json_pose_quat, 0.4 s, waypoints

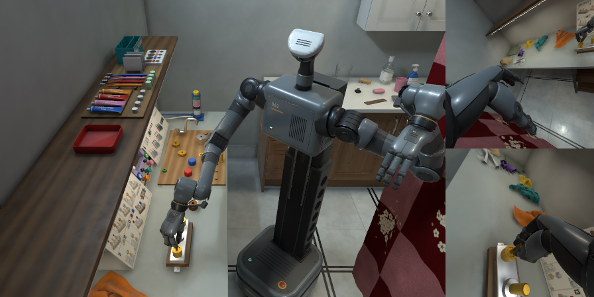R 671 -89 115, 1 4 -100, 98 20 2, 0, tips 17 37 123, 24 56 125, 6 51 124, -14 43 57. L 266 441 545, 0 0 -100, -100 0 0, 96, tips 17 13 122, 29 -106 123, 6 -107 125, -18 -107 121. Base. Camera 1124 594 1158, -58 -56 -60, -69 72 0
{"right": {"position": [0.671, -0.089, 0.115], "rotation": [0.008, -0.633, -0.774, -0.021], "gripper": 0.000, "thumb": [0.017, 0.037, 0.123], "index": [0.024, 0.056, 0.125], "middle": [0.006, 0.051, 0.124], "ring": [-0.014, 0.043, 0.057]}, "left": {"position": [0.266, 0.441, 0.545], "rotation": [0.001, 0.707, -0.707, 0.001], "gripper": 0.096, "thumb": [0.017, 0.013, 0.122], "index": [0.029, -0.106, 0.123], "middle": [0.006, -0.107, 0.125], "ring": [-0.018, -0.107, 0.121]}, "base": [0.000, 0.000, 0.000]}

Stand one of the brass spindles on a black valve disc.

{"right": {"position": [0.671, -0.089, 0.107], "rotation": [0.011, -0.632, -0.774, -0.024], "thumb": [0.019, 0.044, 0.121], "index": [0.023, 0.049, 0.123], "ring": [-0.013, 0.042, 0.057]}}
